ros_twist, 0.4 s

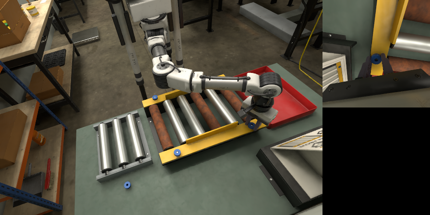R 824 219 115, 0 0 -100, -92 -38 0, 27. Base. Camera 1137 -170 768, -65 8 -76, 28 95 -15

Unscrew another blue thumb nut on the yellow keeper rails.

twist: {linear: {x: 0.001, y: 0.000, z: 0.000}, angular: {x: 0.00, y: 0.00, z: 2.24}}
gripper: {position: 0.021}
cmd_vel: {linear: {x: 0.000, y: 0.000}, angular: {z: 0.000}}
